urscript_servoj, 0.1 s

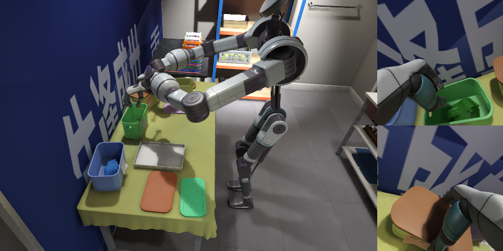R joints 70 34 -71 80 27 -74 73, 845 -223 142, 2 -5 -100, 91 -42 4, 119, tips 20 -17 149, 30 135 151, 6 134 152. L joints 81 30 -82 87 31 -71 77, 839 78 216, 12 0 -99, -97 -19 -11, 23, tips 21 -36 153, 30 -79 155, 6 -80 154. Torso joints 549. Base. Camera 384 1386 1125, 6 -78 -63, -100 -9 2
servoj([1.2212, 0.6013, -1.2366, 1.3963, 0.4649, -1.2875, 1.2805]) # right
rq_move(0) # right
set_thumb([0.020, -0.017, 0.149]) # right
set_index([0.030, 0.135, 0.151]) # right
set_middle([0.006, 0.134, 0.152]) # right
servoj([1.4055, 0.5289, -1.4360, 1.5200, 0.5324, -1.2344, 1.3366]) # left
rq_move(206) # left
set_thumb([0.021, -0.036, 0.153]) # left
set_index([0.030, -0.079, 0.155]) # left
set_middle([0.006, -0.080, 0.154]) # left
set_torso([0.549])
set_base([0.000, 0.000, 0.0000])

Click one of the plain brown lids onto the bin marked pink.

servoj([1.2134, 0.5905, -1.2454, 1.3646, 0.4580, -1.2597, 1.2801]) # right
rq_move(6) # right
set_thumb([0.021, 0.017, 0.154]) # right
set_index([0.029, 0.110, 0.157]) # right
set_middle([0.006, 0.120, 0.154]) # right
servoj([1.4105, 0.5242, -1.4344, 1.5110, 0.5350, -1.2328, 1.3314]) # left
rq_move(207) # left
set_torso([0.548])
set_base([0.000, 0.000, -0.0001])
